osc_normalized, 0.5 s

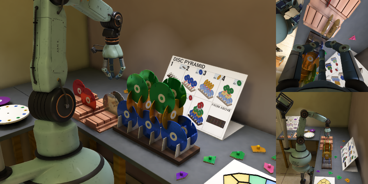R 194 -341 224, -3 0 -100, 23 -97 -1, 19, tips 0 -17 146, 15 9 147, -15 9 147. Base. Camera -989 232 687, 79 -47 -38, -51 -86 1

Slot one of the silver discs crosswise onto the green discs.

[0.135, 0.013, -0.374, 0.003, 0.009, 0.000, 0.73, 0.000, 0.000, 0.000, 0.000, 0.000, 0.000, 0.000, 0.000, 0.000, 0.000, 0.000, 0.000]
